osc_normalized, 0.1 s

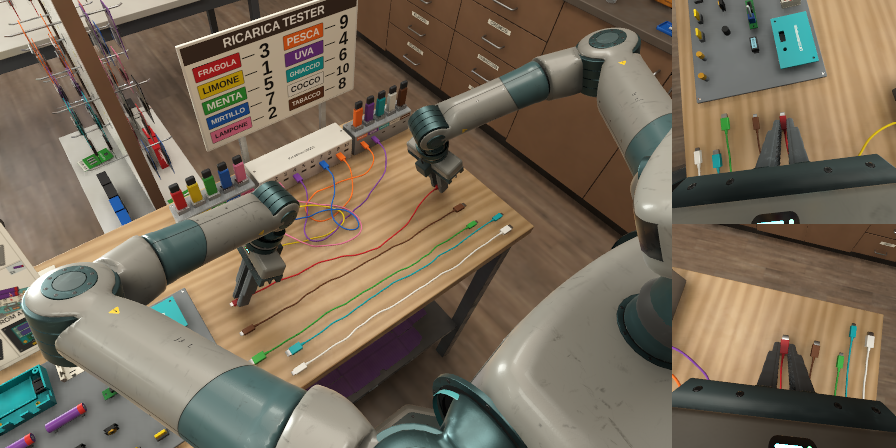R 555 -332 42, 3 -38 -92, -100 -8 0, 15. L 554 227 39, 3 39 -92, 100 -5 1, 11. Base. Camera 89 318 876, 49 -35 -80, -57 -82 1

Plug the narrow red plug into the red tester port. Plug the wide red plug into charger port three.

[0.027, 0.047, 0.112, -0.006, -0.003, 0.118, 1.00, 0.026, 0.003, 0.072, 0.000, 0.001, -0.109, 1.00, 0.000, 0.000, 0.000]
